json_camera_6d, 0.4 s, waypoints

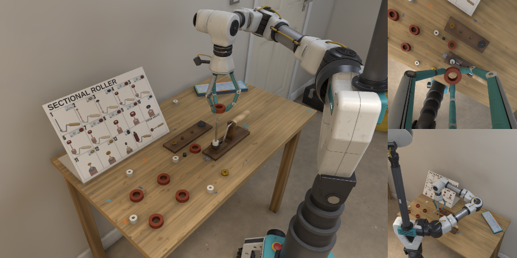R 90 -77 1046, 0 81 59, 68 -43 60, 40, tips 0 -25 198, 23 14 199, -23 14 199. Base. Camera 1555, 1 -80 -59
{"arm": {"position": [0.090, -0.077, 1.046], "rotation": [-0.736, -0.403, 0.544, 0.677, -0.432, 0.596], "gripper": 0.040, "thumb": [0.000, -0.025, 0.198], "index": [0.023, 0.014, 0.199], "middle": [-0.023, 0.014, 0.199]}, "base": [0.000, 0.000, 0.000]}

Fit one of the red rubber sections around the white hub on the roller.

{"arm": {"position": [0.085, 0.004, 1.106], "rotation": [-0.736, -0.410, 0.539, 0.677, -0.434, 0.595], "gripper": 0.025, "thumb": [0.000, -0.003, 0.191], "index": [-0.008, -0.003, 0.187], "middle": [0.008, -0.003, 0.187]}, "base": [0.000, 0.000, 0.000]}
